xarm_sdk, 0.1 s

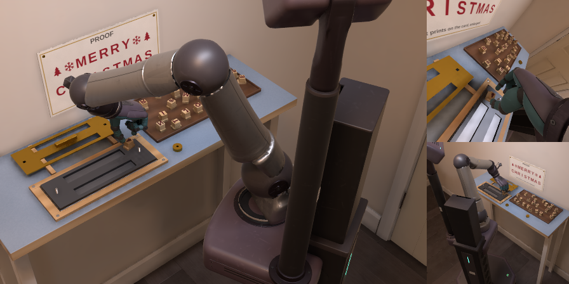R 451 -40 57, 0 0 -100, -25 -97 0, 13, tips 15 27 124, 15 66 125, 6 44 74, -10 40 66, -21 40 59. Base. Camera -205 874 1013, 31 -68 -66, -90 -43 2
arm.set_servo_cartesian([450.7, -39.9, 57.2, 179.9, 0.1, -14.7])
arm.set_gripper_position(117)
arm.move_thumb(15.2, 26.7, 124.0)
arm.move_index(15.0, 66.2, 124.9)
arm.move_middle(6.5, 43.7, 73.7)
arm.move_ring(-9.8, 40.3, 65.9)
arm.move_little(-21.1, 39.6, 59.2)
base.move(0.0, 0.0, 0.0)

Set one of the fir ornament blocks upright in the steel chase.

arm.set_servo_cartesian([450.8, -40.7, 40.5, 179.8, -0.1, -14.9])
arm.set_gripper_position(112)
arm.move_thumb(15.1, 26.4, 124.1)
arm.move_index(14.8, 66.0, 124.7)
arm.move_middle(6.4, 43.8, 73.9)
arm.move_ring(-9.8, 40.3, 65.5)
arm.move_little(-21.7, 39.6, 58.7)
base.move(0.0, 0.1, 0.0)
